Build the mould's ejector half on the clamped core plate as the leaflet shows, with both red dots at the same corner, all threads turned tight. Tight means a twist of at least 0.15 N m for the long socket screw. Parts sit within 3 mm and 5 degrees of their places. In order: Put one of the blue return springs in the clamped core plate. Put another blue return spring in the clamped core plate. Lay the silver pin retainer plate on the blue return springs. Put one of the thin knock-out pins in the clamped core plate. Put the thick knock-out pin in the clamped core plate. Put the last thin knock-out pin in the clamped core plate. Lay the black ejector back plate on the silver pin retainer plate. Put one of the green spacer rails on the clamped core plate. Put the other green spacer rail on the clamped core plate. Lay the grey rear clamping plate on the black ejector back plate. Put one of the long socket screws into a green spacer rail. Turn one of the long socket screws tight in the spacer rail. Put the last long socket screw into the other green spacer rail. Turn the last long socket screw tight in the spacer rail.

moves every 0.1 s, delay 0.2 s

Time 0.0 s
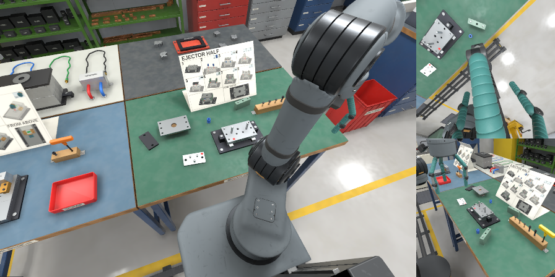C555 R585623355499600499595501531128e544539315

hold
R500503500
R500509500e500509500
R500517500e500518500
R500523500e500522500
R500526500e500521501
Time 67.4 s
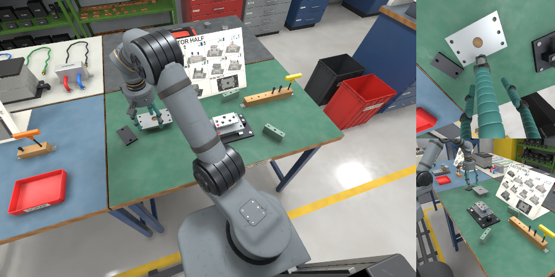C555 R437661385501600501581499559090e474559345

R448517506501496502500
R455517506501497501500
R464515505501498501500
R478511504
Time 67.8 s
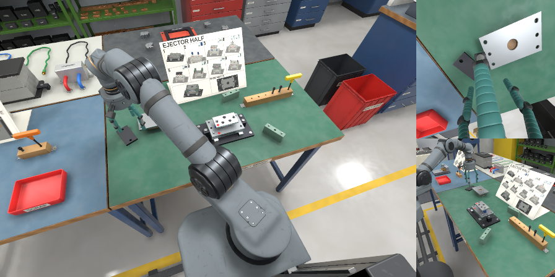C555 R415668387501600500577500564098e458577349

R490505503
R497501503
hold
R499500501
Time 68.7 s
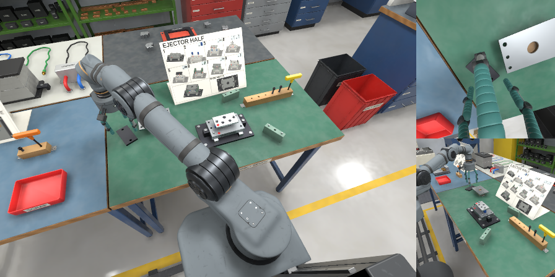C555 R406672389500600501577500564098e451592350

R502518499
R501518499
R500517499
R500515499
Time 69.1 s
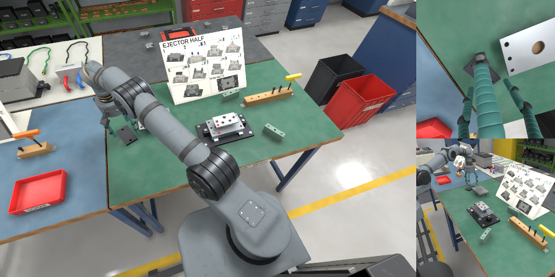C555 R407678388500600501577500564098e451592350

R500511500
R500507501
R500503501
hold
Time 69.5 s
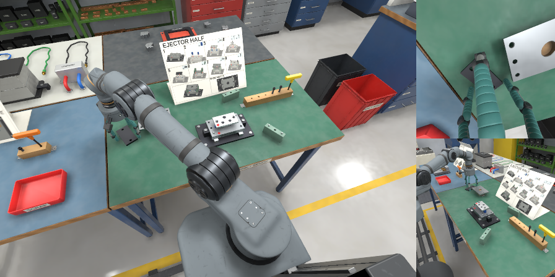C555 R407684388500600501577500564098e450594350

hold
R500499500500500500474
hold
hold
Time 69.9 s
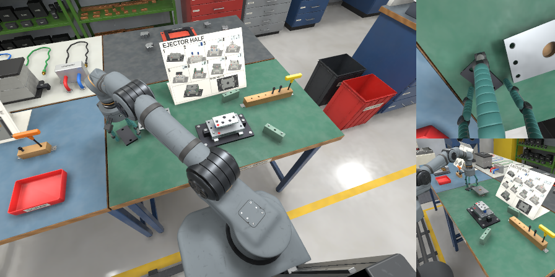C555 R407684388500600501577500564098e450595350

hold
hold
hold
hold
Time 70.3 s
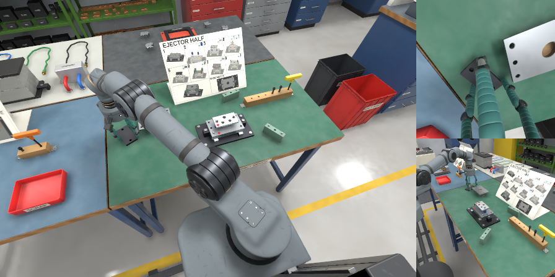C555 R407684388500600501576500564082e450595350

hold
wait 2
R500494500
R500486500
R500475500
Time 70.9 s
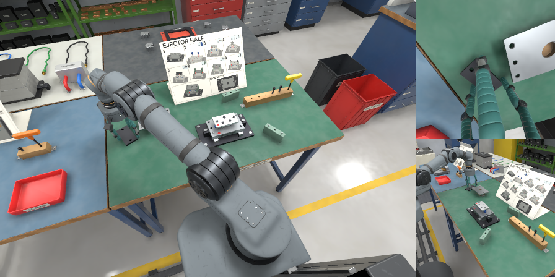C555 R407684388500600501576500564082e450595350

R503466499500499500500
R510465500500495500500
R519469501499491500500
R533472503499487500500
